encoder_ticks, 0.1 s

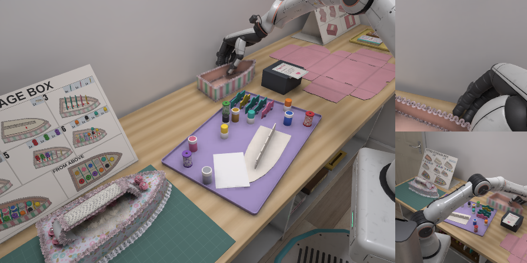R joints 50 57 61 39 56 -60, 694 -463 40, 21 45 -86, 89 -45 -2, 30, tips 22 41 177, 29 92 178, 5 92 178, -18 92 173, -39 96 155. Torso joints 485. Base. Camera 327 534 570, 36 -68 -64, -90 -42 -5
2616,2697,2738,2489,2689,1363,30,22,41,177,29,92,178,5,92,178,-18,92,173,-39,96,155,485,0,0,2048

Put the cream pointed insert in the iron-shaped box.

2615,2685,2739,2480,2696,1372,30,22,40,177,29,92,179,5,91,178,-18,93,172,-39,96,155,485,0,0,2048
